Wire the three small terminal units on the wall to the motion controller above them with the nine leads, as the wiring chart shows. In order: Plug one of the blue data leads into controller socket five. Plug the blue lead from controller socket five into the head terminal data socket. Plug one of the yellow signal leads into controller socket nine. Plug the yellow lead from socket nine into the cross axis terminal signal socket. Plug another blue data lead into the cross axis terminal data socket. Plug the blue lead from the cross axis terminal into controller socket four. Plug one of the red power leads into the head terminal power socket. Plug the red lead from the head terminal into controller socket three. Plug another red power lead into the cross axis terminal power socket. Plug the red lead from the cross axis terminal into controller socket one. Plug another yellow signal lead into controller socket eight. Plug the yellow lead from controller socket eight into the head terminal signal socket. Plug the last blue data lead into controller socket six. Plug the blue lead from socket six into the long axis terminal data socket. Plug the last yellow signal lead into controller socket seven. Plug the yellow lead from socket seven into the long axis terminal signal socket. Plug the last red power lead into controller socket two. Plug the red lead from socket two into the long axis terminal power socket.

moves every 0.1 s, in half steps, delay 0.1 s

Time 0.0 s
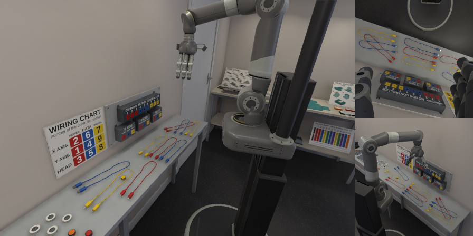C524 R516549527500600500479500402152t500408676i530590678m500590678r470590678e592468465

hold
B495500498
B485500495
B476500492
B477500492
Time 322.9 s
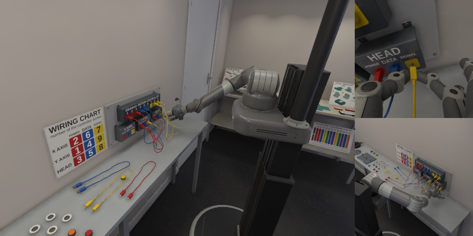C524 R483643578418547533551534579006t500483674i530595677m500512677r470595677e620553555

R485500508
R486500506
R485500508
R482500511
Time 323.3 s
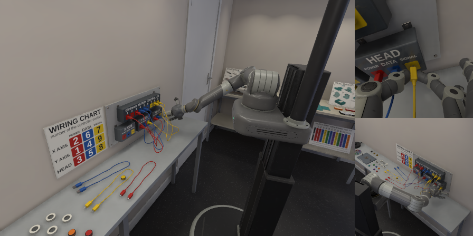C524 R481643579418547533551534579006t500484674i530595677m500513677r470595677e619554555

R479500512
R480500511
R497500501
hold
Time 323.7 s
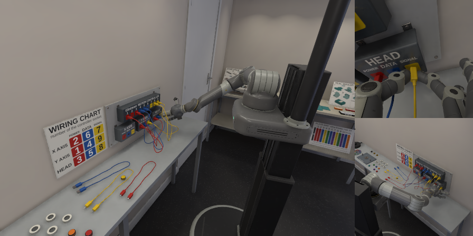C524 R480643579418547533551534579006t500484674i530595677m500513677r470595677e617554556

R497502501
hold
hold
hold
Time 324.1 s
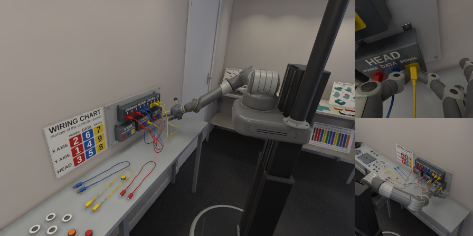C524 R480643579418546533551534579006t500484674i530595677m500513677r470595677e618554555

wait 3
R497500501
Ri500500499
Rt500520491i500508496m500468482r500508496
Rt500506498i500520488m500488495r500520488
Rt500496502i500528482m500504501r500521487
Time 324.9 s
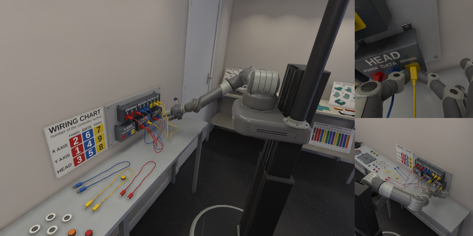C524 R480643579418547533551534579006t500484674i530598675m500513677r470598675e618554555

Rt500495502m500506501r500516489
Rt500495502i500514490m500506501r500513490
R499500502t500495502m500505501r500510493
R511490499t500494502m500501500
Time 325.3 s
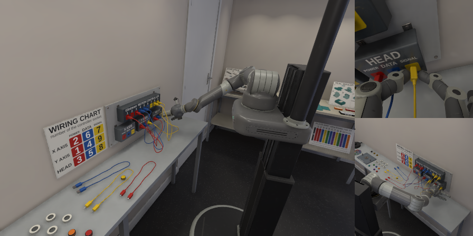C524 R480642579418547533551534579014t500482675i530624657m500519678r470619661e618554555

R526480496t500494502r500504497
R552476489497498495500t500498500r500501499
R574478483496496492500i500502498m500501500
R590482480495496490500
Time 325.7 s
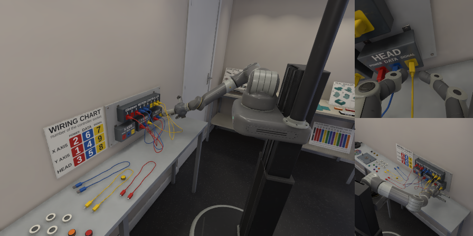C524 R489638578419549532551534579020t500477677i530623659m500519678r470625657e623548555

R598484474492494487500
R591470470491488481500m500501500
R582456467493482477500i500503497
R558450462493478475500
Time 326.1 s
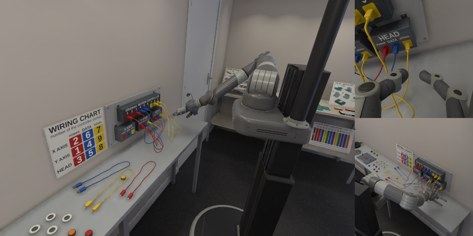C524 R507634572422558526551532580020t500477676i530623659m500521678r470624657e636530549

R534446458497478476500
R519444458499478475500
R510446453499476475500
R500450448500480473500
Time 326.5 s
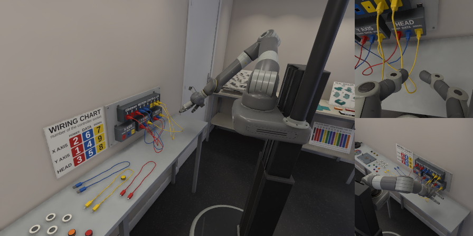C524 R517623563431571513543526587021t500477676i530622659m500521678r470625657e631501541

R489454440503482471500
R484454436505482472500
R482454431505482470500
R479454426506482468500e398414405
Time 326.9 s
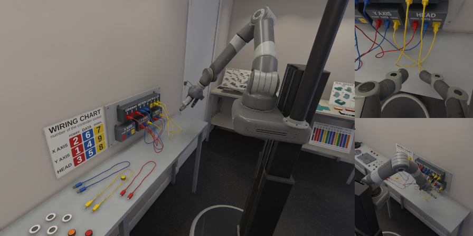C524 R516611548448585505534515593021t500477676i530622659m500521678r470625657e611476528

R475454425506484468500e413430402
R478458428507486471500e423444403
R482462438508488475500
R486472456506490481500
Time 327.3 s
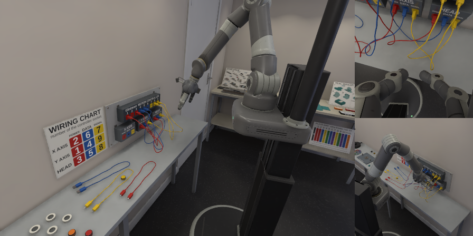C524 R511602533467594505525504597021t500477676i530622659m500521678r470625657e591460507

R492484472502494488500
R497494489500498494500
R499498497
hold
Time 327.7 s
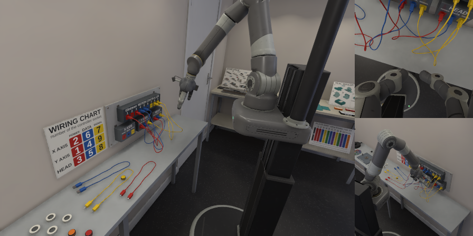C524 R510599528474596506522500598021t500477676i530622659m500521678r470625657e585456498

hold
B499500501
B494500509
B486500523
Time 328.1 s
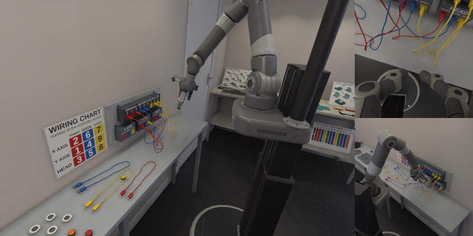C524 R510599527475597506521500598021t500477676i530622659m500521678r470625657e585456498

B478499536
R503498497 B471499546
R501498498 B466499554
B461498562
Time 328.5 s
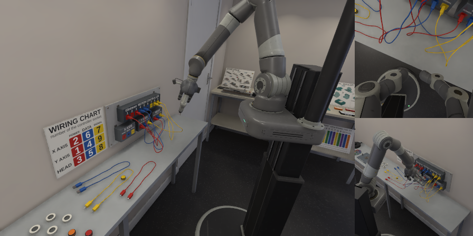C524 R512599511474597502508500600021t500477676i530622659m500521678r470625657e590456493

B459498569
R503500499500498500500 B458498570
R500500500 B460498568
B463498564
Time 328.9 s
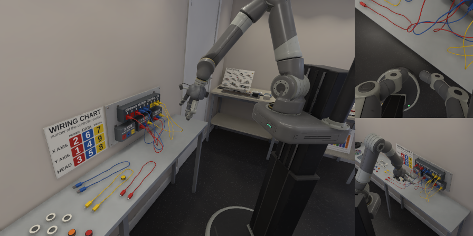C524 R522599486474597497486500599021t500477676i530622659m500521678r470625657e601456485

B467498556
B473499545
R499500502 B481499531
B490500519
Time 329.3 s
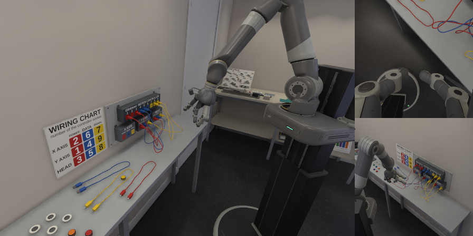C524 R532599469475597493471500596021t500477676i530622659m500521678r470625657e611456480

B499500508
R497502501500502500500 B509500507
B521500512
R496502499500500500500 B534500518
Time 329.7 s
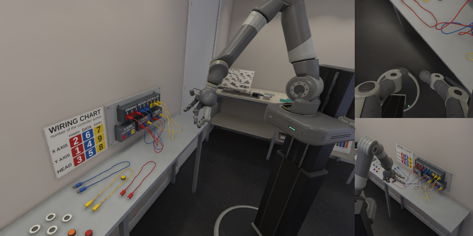C524 R531599466475596492469500595021t500477676i530622659m500521678r470625657e612456479

B544501524
R497502497 B552501528
B558502528
B562502529
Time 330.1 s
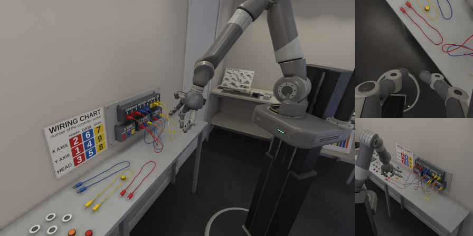C524 R511599450475596490463500593021t500477676i530622659m500521678r470625657e593456470

B562502527
R498500499 B560502526
B556501525
B549501521
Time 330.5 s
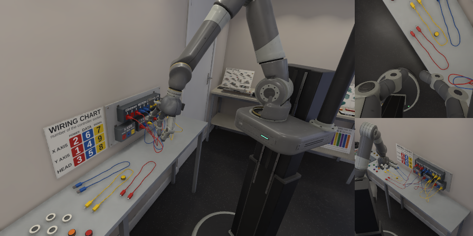C524 R486599428477596488455500589021t500477676i530622659m500521678r470625657e566456455

B539501518
B529501513
B517500506
B505500500
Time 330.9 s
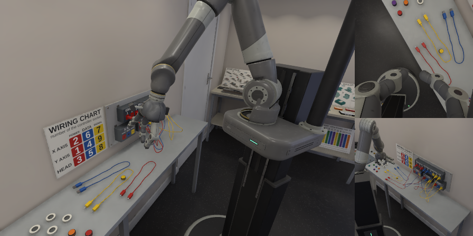C524 R473599415477597487450500587021t500477676i530622659m500521678r470625657e549456444

B500500492
R503498503 B499500482
B498500471
R497502501 B498500462
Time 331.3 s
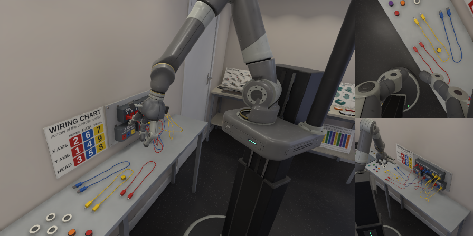C524 R472599419477596488453500588021t500477676i530622659m500521678r470625657e549456444

B498500454
B497500447
B497500440
B497500433
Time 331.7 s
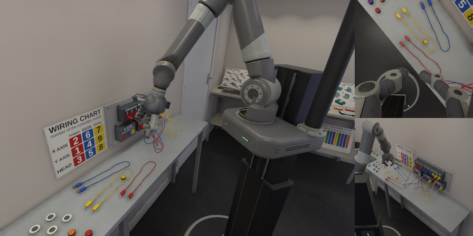C524 R472599436475596491465500594021t500477676i530622659m500521678r470625657e552456452

R499500502 B497500429
B496500426
B496500423
R502498501 B496500422
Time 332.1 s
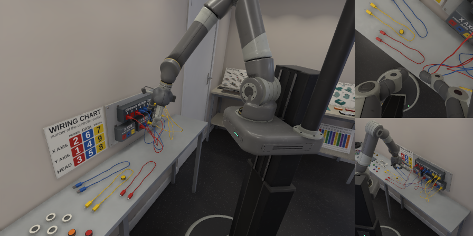C524 R478599467474596497489500599021t500477676i530622659m500521678r470625657e558456462

B496500422
B497500423
B497500427
B496500431
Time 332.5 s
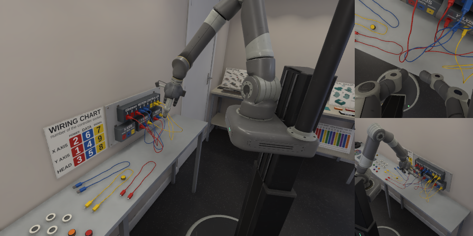C524 R490599492474596503510500599021t500477676i530622659m500521678r470625657e568456471

B497500437
R501500498 B497500443
B497500450
B498500458
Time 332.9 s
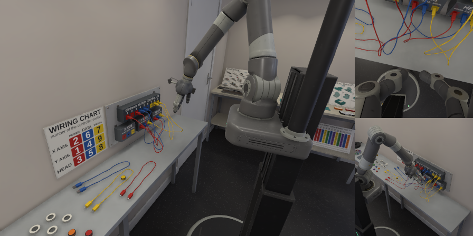C524 R506599514475596508532500595021t500477676i530622659m500521678r470625657e577456476

B499500468
R498500499 B499500478
B499500487
R499498497
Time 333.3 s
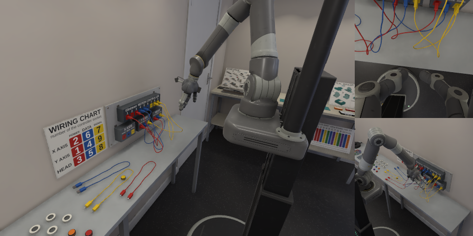C524 R515599522476596511540500592021t500477676i530622659m500521678r470625657e583456478

hold
hold
hold
hold
R492502485
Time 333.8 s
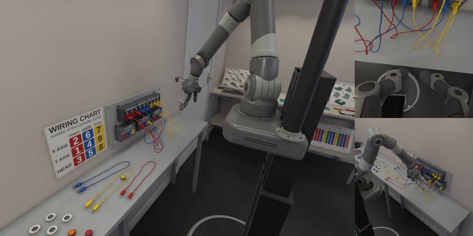C524 R515599522476596511540500591021t500477676i530622659m500521678r470625657e583456478

R480504469501502498500
R469508451501504498500
R461510438499504497500
R457512430499504496500e458498479
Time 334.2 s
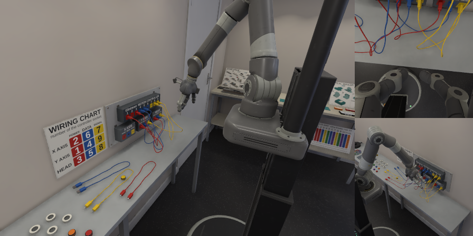C524 R511600516477597511542499591021t500477676i530622659m500521678r470625657e578455475

R456512426499504496500e455500477
R454512425499504496500e451500474
R452512424501504496500e451502474
R453514422501504496500e451504474
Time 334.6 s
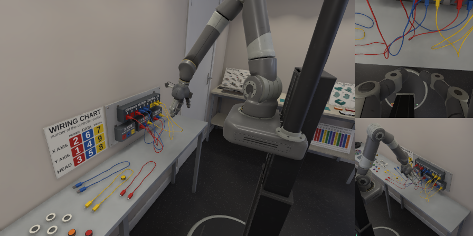C524 R501603500480597511545499589021t500477676i530622659m500521678r470625657e568455470

R451514422499506497500e448508473
R446516418499506497500e446510473
R440518416499504497500
R433522418501504498500
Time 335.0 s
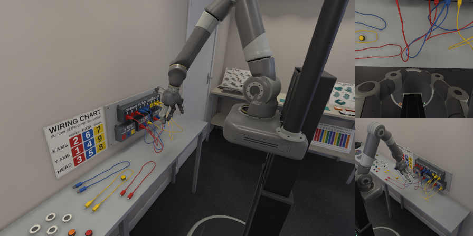C524 R489606482483598512548497587021t500477676i530622659m500521678r470625657e556457464

R428526421503506499500
R419532424504506501500
R410536426503504503500
R407538429503504505500e421548463
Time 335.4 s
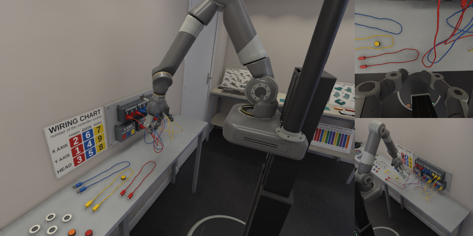C524 R473612465485598514552496585021t500477676i530622659m500521678r470625657e539463457

R405540435505504506500e425552460
R406540437506504506500e426556454
R405540435506504506500e432560449
R405540435505504506500
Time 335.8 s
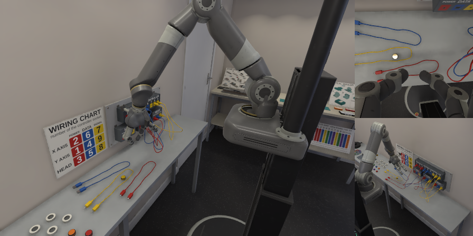C524 R451621450483597518555494583021t500477676i530622659m500521678r470625657e522475448

R404540437505504506500
R402540438505504506500
R403542436505504506500
R404542437506504506500
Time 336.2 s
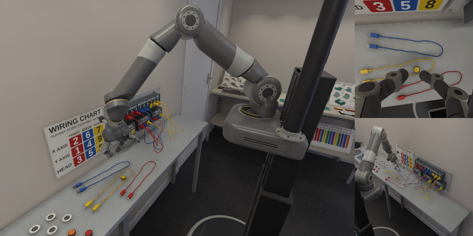C524 R430630435482596522558493581021t500477676i530622659m500521678r470625657e507492438

R406542439506504508500
R414548448504502508500
R426556460503502505500e468608473
R448560480
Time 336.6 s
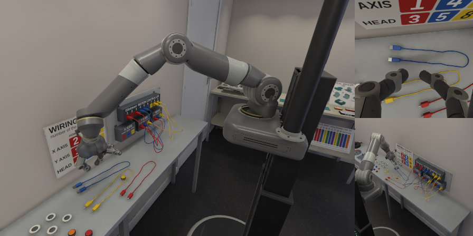C524 R409641422480594527561491579021t500477676i530622659m500521678r470625657e498514426

R468558496501500504500
R482542503
R490528505
hold
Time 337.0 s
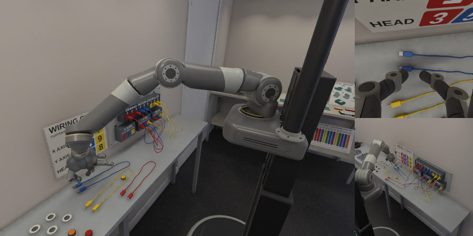C524 R401653419479594528562491578021t500477676i530622659m500521678r470625657e494532423

hold
R501498503500500500500
R501500503
hold
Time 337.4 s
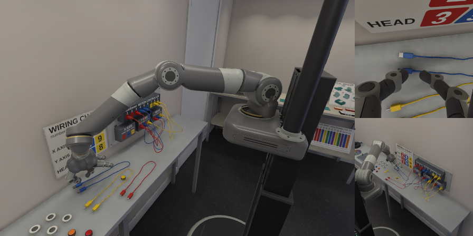C524 R401654419478594528562491578021t500477676i530622659m500521678r470625657e494534423

hold
R499500502t500502500i500502498m500499500
R496508505t500506500m500495500
R493520510503500499500
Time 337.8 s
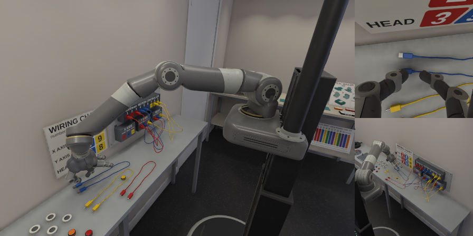C524 R400655420478594528562491578020t500477676i530622659m500521678r470625657e494534423

R490526513505500497500t500506500i500503497m500495500
R488528511505500497500t500502500m500498500
R490526512503500497500t500504499i500502498m500494498r500499501
R492524512503500497500t500502500i500504497m500497500r500501500
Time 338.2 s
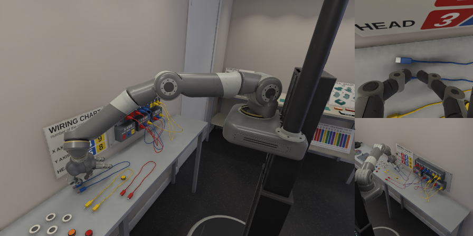C524 R398660422480593530562488578009t500483676i530621660m500516678r470625657e493543423

R496520507t500504498i500503497m500494498r500499501
R500520500t500501500i500504496m500500501r500500499
R500518500i500502498
R502518501r500504497
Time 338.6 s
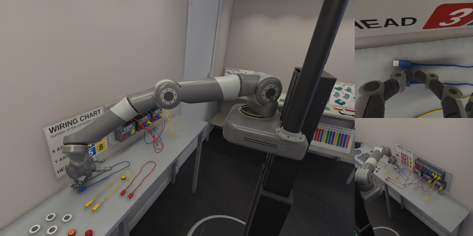C524 R397665424482593532562486577002t500486675i530624658m500512677r470622660e493551422

R508510496r500503497
R519504491r500505496
R531498487r500501499
R543498484r500501499
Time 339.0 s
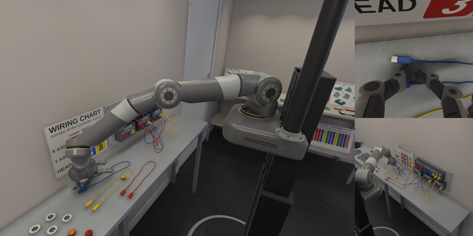C524 R400667423481593532562486577004t500485676i530625657m500513678r470624657e493551422

R548498481
R547498483
R538498487
R526498491t500499500m500501500e503478499
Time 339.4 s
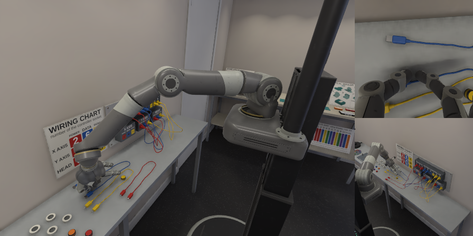C524 R409667419481593532562486577004t500485676i530625657m500513678r470625657e494538419

R512496495
R502492501t500497500m500503500
R496484501
R496476501t500496500m500504500
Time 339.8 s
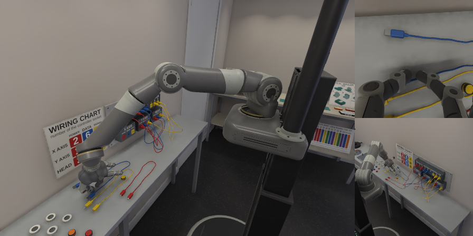C524 R412666418481593532562486577006t500485676i530625657m500514678r470625657e494535419

R497468501500498500500t500494500m500505500
R502464501498492499500t500496500m500504500
R509472497497480497500t500496500m500504500
R513482493495468494500t500497500
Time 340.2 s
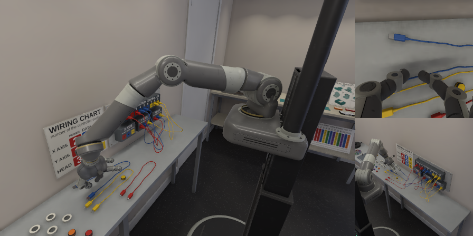C524 R412659417480593530558487581017t500479676i530625657m500519678r470625657e495529420

R518488491494458494500
R518488489494452492500
R520488489495446490500e501470551
R519490487495444490500e500478561
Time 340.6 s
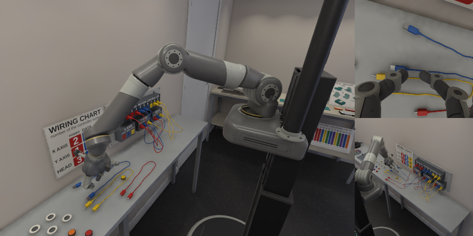C524 R416656415477595519526487596021t500477676i530625657m500521678r470625657e496520426

R516492490495444488500
R511492491495444488500
R506494494497446489500
R501496496498446487500
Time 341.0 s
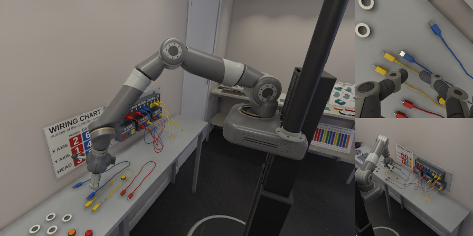C524 R419654412479597508487489599021t500477676i530625657m500521678r470625657e496517438

R497498497500444487500
R492498500502444488500
R489500501504444489500
R485500502503444490500
